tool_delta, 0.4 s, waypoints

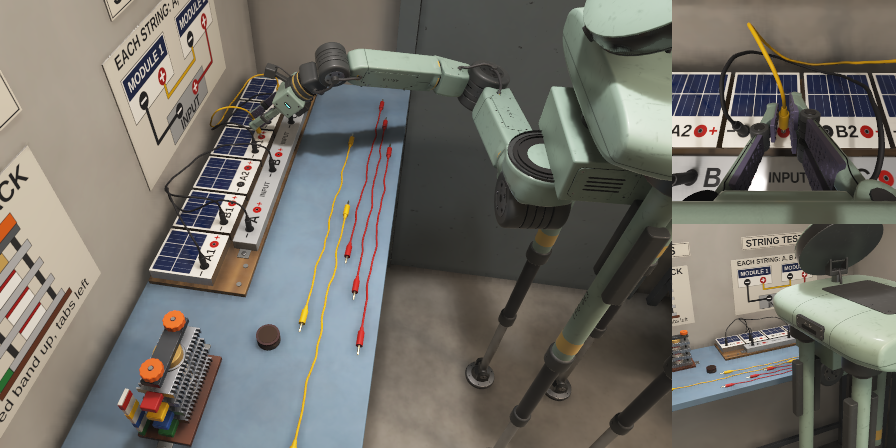R -192 722 1002, -74 67 12, 17 0 99, 12. Camera 806, 0 74 68, 100 1 0

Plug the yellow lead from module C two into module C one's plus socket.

R494500496499492500490
